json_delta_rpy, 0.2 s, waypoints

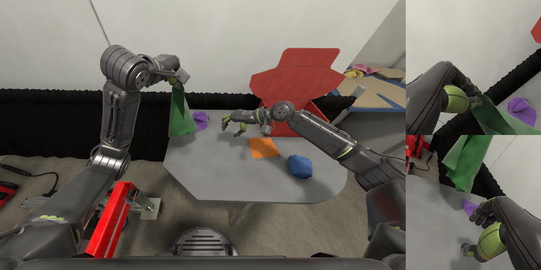R 524 -125 917, 9 26 -96, 51 82 27, 44, tips 15 17 124, 21 76 125, 4 76 125, -13 77 122, -28 79 109. L 545 83 1133, 48 -12 -87, -84 21 -49, 0, tips 16 -38 126, 21 -52 126, 4 -51 127, -12 -47 121, -28 -49 109. Base. Head 0 48. Camera 102 -1 1360, 67 0 -74, 0 -100 0

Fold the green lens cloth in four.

{"right": {"position": {"x": 2.1, "y": 3.5, "z": -2.9}, "rotation": {"roll": 5.0, "pitch": 4.7, "yaw": -2.3}, "grip": 0.47, "thumb": {"thumb_x": 0.1, "thumb_y": -0.2, "thumb_z": 0.0}, "index": {"index_x": 0.0, "index_y": 0.9, "index_z": 0.0}, "middle": {"middle_x": 0.0, "middle_y": 1.0, "middle_z": 0.0}, "ring": {"ring_x": 0.0, "ring_y": 1.0, "ring_z": 0.0}, "little": {"little_x": 0.0, "little_y": 0.9, "little_z": 0.0}}, "left": {"position": {"x": -1.7, "y": -2.9, "z": 0.9}, "thumb": {"thumb_x": 1.4, "thumb_y": -22.2, "thumb_z": -7.9}, "index": {"index_x": -1.3, "index_y": 11.4, "index_z": -3.8}, "middle": {"middle_x": 0.4, "middle_y": 6.3, "middle_z": -3.1}, "ring": {"ring_x": 0.3, "ring_y": -0.8, "ring_z": -0.3}, "little": {"little_x": 0.2, "little_y": 0.1, "little_z": 0.0}}, "base": {"forward": 0.0, "left": -0.2, "turn_left": 0.0}}
